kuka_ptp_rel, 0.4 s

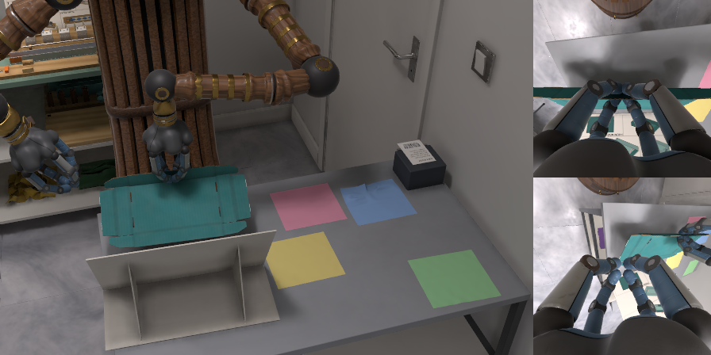R joints 86 57 -84 125 88 -97 -7, 502 -313 219, 0 47 -88, 71 63 33, 13, tips 0 -16 179, 16 0 179, 0 16 179, -16 0 179. L joints 23 69 -93 120 70 -98 45, 480 -46 161, 0 0 -100, -63 77 0, 2, tips 0 11 177, 10 0 177, 0 -11 177, -10 0 177. Torso joints 350. Base. Camera 1927 -186 1296, -75 21 -62, 28 96 -1

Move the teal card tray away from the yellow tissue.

R: PTP_REL {A1 0.72, A2 -2.88, A3 -4.31, A4 1.66, A5 -4.43, A6 1.45, A7 1.00}
R: GRIP(13.1)
L: PTP_REL {A1 4.86, A2 -3.96, A3 -7.07, A4 6.24, A5 -6.21, A6 0.68, A7 5.57}
L: GRIP(0.0)
L: SET_index({index_x 0.0, index_y -1.1, index_z 0.0})
L: SET_middle({middle_x 1.1, middle_y -1.0, middle_z 1.0})
L: SET_ring({ring_x 0.0, ring_y 1.1, ring_z 0.0})
SET_base({forward 0.0, left 0.0, turn_left 0.05})
